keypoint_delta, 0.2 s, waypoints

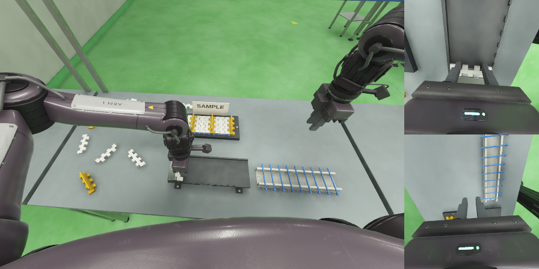R 365 417 327, 0 100 -1, -9 0 -100, 19. L -71 594 252, 0 100 0, -7 0 -100, 50. Base. Camera 664, 0 83 56, 100 0 0

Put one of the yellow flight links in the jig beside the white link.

R500500500 L485480498494499501507499500
